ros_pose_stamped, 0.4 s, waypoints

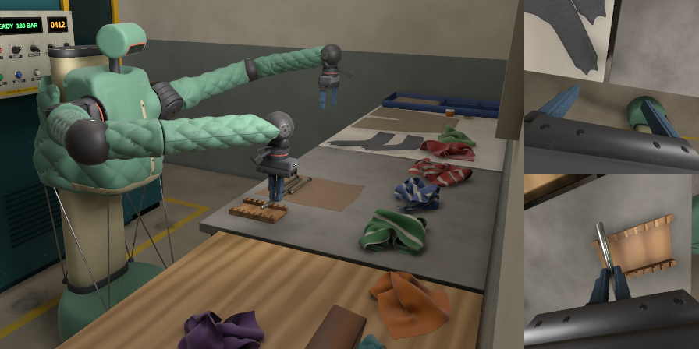R 831 -142 863, 0 0 -100, -100 3 0, 11. L 651 645 996, 0 0 -100, 0 -100 0, 110. Base. Camera 1478 -1346 1393, -47 82 -32, 86 51 2
right_pose: {position: {x: 0.8309, y: -0.1415, z: 0.8625}, orientation: {x: 0.697, y: -0.718, z: 0.001, w: 0.002}}
right_gripper: {position: 0.0112}
left_pose: {position: {x: 0.6515, y: 0.6455, z: 0.9964}, orientation: {x: 1.000, y: 0.000, z: -0.001, w: 0.000}}
left_gripper: {position: 0.1100}
base: {forward: 0.0000, left: 0.0000, turn_left: 0.000}

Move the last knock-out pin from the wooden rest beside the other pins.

right_pose: {position: {x: 0.8298, y: -0.1211, z: 0.8737}, orientation: {x: 0.588, y: -0.809, z: -0.001, w: 0.002}}
right_gripper: {position: 0.0074}
left_pose: {position: {x: 0.6519, y: 0.6459, z: 0.9959}, orientation: {x: 1.000, y: 0.000, z: 0.000, w: 0.000}}
